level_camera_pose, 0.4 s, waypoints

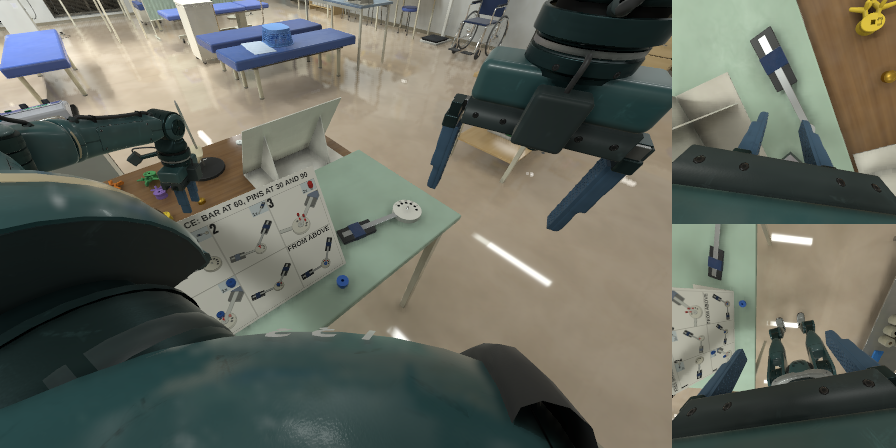R 165 180 200, 0 100 0, 85 0 -52, 110. L -396 482 501, -9 98 -16, -4 16 99, 44. Base. Head 31 49. Camera 645, 0 75 66, 100 0 0
R541545300500600500585500448110 L401621375491598484496516599044 B500500500 E500500

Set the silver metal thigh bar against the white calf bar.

L400636377499600498437501578044 E500499
